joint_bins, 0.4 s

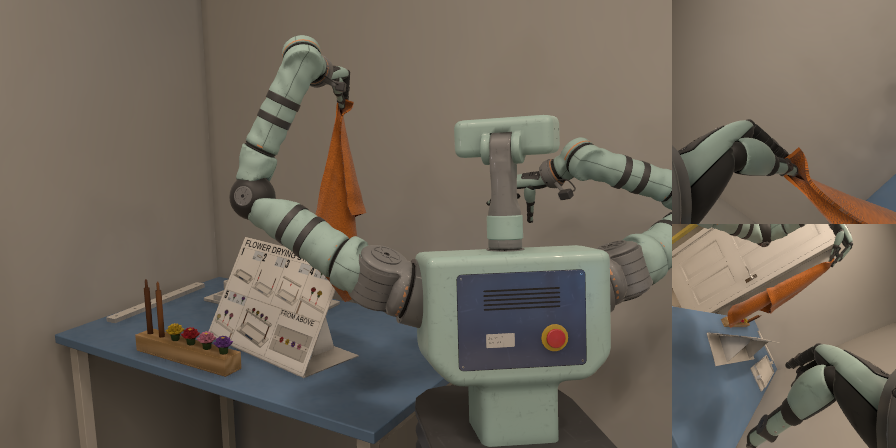R joints 89 86 -28 137 117 -69 40, 370 -111 416, 42 19 -89, 39 85 36, 60, tips 13 -11 103, 13 88 104, 5 36 63. L joints 115 82 -21 92 135 -115 52, 391 262 667, 54 -18 -82, -67 51 -55, 0, tips 12 -35 106, 13 -48 107, 5 -38 52. Torso joints 221. Base. Camera -1217 405 746, 97 -7 -21, -8 -100 -2

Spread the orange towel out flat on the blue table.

129 129 128 129 129 128 129 190 128 128 128 128 128 128 128 128 128 129 129 128 129 129 128 129 0 128 128 128 128 128 128 128 128 128 128 162 111 150
